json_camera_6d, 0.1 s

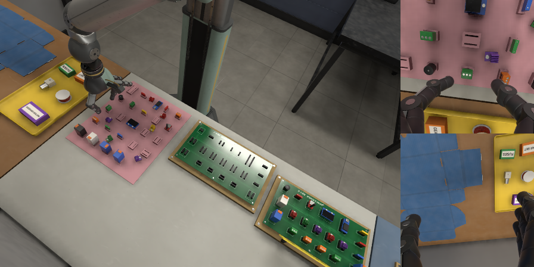R -668 -461 659, -13 53 84, 82 54 -21, 126, tips 0 -75 145, 23 74 147, 0 74 147, -23 74 147. L -328 -112 821, -10 49 87, -50 73 -47, 51, tips 0 43 145, 23 -103 129, 0 -26 147, -23 -103 129. Base. Camera 728, 13 -53 -84
{"right": {"position": [-0.668, -0.461, 0.659], "rotation": [0.562, -0.656, 0.504, 0.817, 0.537, -0.213], "gripper": 0.126, "thumb": [0.000, -0.075, 0.145], "index": [0.023, 0.074, 0.147], "middle": [0.000, 0.074, 0.147], "ring": [-0.023, 0.074, 0.147]}, "left": {"position": [-0.328, -0.112, 0.821], "rotation": [0.860, 0.481, -0.172, -0.501, 0.727, -0.470], "gripper": 0.051, "thumb": [0.000, 0.043, 0.145], "index": [0.023, -0.103, 0.129], "middle": [0.000, -0.026, 0.147], "ring": [-0.023, -0.103, 0.129]}, "base": [0.000, 0.000, 0.000]}

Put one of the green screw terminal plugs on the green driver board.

{"right": {"position": [-0.669, -0.461, 0.659], "rotation": [0.562, -0.656, 0.503, 0.816, 0.537, -0.213], "gripper": 0.126, "thumb": [0.000, -0.075, 0.145], "index": [0.023, 0.074, 0.147], "middle": [0.000, 0.074, 0.147], "ring": [-0.023, 0.074, 0.147]}, "left": {"position": [-0.330, -0.107, 0.829], "rotation": [0.845, 0.504, -0.182, -0.526, 0.715, -0.462], "gripper": 0.039, "thumb": [0.000, 0.033, 0.145], "index": [0.023, -0.103, 0.129], "middle": [0.000, -0.021, 0.147], "ring": [-0.023, -0.103, 0.129]}, "base": [0.000, 0.000, 0.000]}
